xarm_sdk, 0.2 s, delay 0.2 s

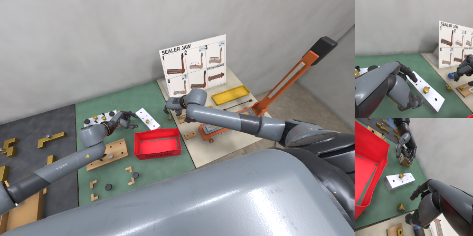R 498 -106 87, 13 -2 -99, 62 78 7, 23, tips 17 19 124, 26 74 125, 6 44 75, -13 40 67. L 497 101 93, -5 -70 -72, -100 -1 9, 23, tips 17 -19 124, 26 -74 125, 6 -44 73, -13 -40 65. Base. Camera 114 -18 717, 48 -14 -87, -28 -96 0
right.set_servo_cartesian([497.8, -106.1, 86.9, 176.2, 6.7, 141.2])
right.set_gripper_position(202)
right.move_thumb(17.0, 19.5, 123.9)
right.move_index(26.0, 73.8, 125.3)
right.move_middle(5.6, 43.8, 74.9)
right.move_ring(-13.1, 40.1, 66.6)
left.set_servo_cartesian([497.1, 100.9, 93.0, 172.9, -43.8, -84.3])
left.set_gripper_position(208)
left.move_thumb(17.0, -19.0, 123.6)
left.move_index(26.0, -73.8, 125.2)
left.move_middle(5.6, -44.1, 73.2)
left.move_ring(-13.1, -40.2, 65.4)
base.move(0.0, 0.0, 0.0)

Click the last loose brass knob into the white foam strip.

right.set_servo_cartesian([496.0, -84.5, 51.9, 177.5, 7.7, 142.3])
right.set_gripper_position(204)
right.move_thumb(17.0, 19.2, 123.9)
right.move_index(26.5, 73.8, 125.2)
right.move_middle(5.6, 43.9, 75.0)
right.move_ring(-13.1, 40.1, 66.7)
left.set_servo_cartesian([476.2, 169.4, 121.3, 182.5, -29.3, -95.6])
left.set_gripper_position(212)
left.move_thumb(17.1, -18.6, 123.6)
left.move_index(26.0, -74.0, 125.2)
left.move_middle(5.6, -44.1, 75.1)
left.move_ring(-13.2, -39.8, 66.6)
